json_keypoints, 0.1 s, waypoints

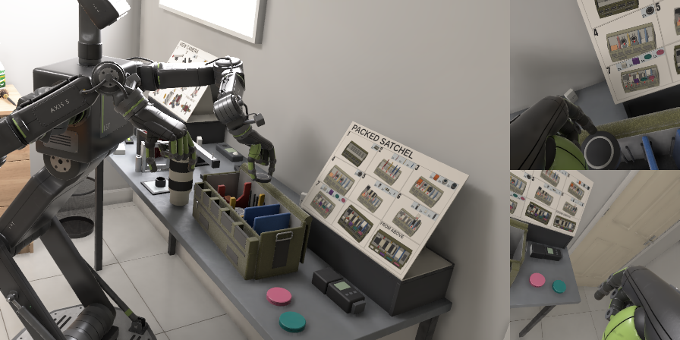R 421 -352 368, 17 3 -98, 97 17 17, 45, tips 15 6 124, 15 87 125, 6 44 74, -10 40 66, -21 39 60. L 543 47 223, 20 -16 -97, -54 -84 2, 31, tips 15 -15 124, 15 -78 125, 6 -45 63, -10 -42 56, -22 -42 51. Base. Camera 803 -1346 814, -18 91 -38, 96 25 12
{"right": {"points": [400.9, -355.8, 485.8, 389.9, -357.2, 362.1, 452.7, -346.5, 373.2], "thumb": [14.8, 5.7, 124.4], "index": [15.1, 87.2, 125.2], "middle": [6.4, 43.6, 74.4], "ring": [-10.2, 40.4, 65.7], "little": [-21.1, 38.8, 59.9]}, "left": {"points": [518.6, 65.7, 338.5, 529.1, 25.2, 223.1, 556.6, 68.3, 221.9], "thumb": [15.0, -15.3, 124.3], "index": [14.6, -78.1, 125.3], "middle": [6.2, -44.6, 62.9], "ring": [-9.7, -42.4, 56.0], "little": [-22.0, -42.1, 50.7]}, "base": [0.0, 0.0, 0.000]}

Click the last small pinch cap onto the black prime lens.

{"right": {"points": [400.8, -355.7, 485.7, 389.7, -356.8, 361.9, 453.0, -346.3, 373.2], "thumb": [14.8, 5.3, 124.4], "middle": [6.5, 43.6, 73.7], "ring": [-10.3, 40.5, 65.1], "little": [-21.5, 38.7, 60.0]}, "left": {"points": [509.8, 43.2, 333.6, 526.8, 10.8, 217.9, 543.5, 42.9, 217.0], "thumb": [16.2, -38.7, 119.3], "index": [17.3, -54.4, 120.4], "middle": [6.2, -44.7, 62.8], "ring": [-9.8, -42.6, 55.9], "little": [-21.4, -41.3, 51.4]}, "base": [0.1, 0.3, 0.000]}
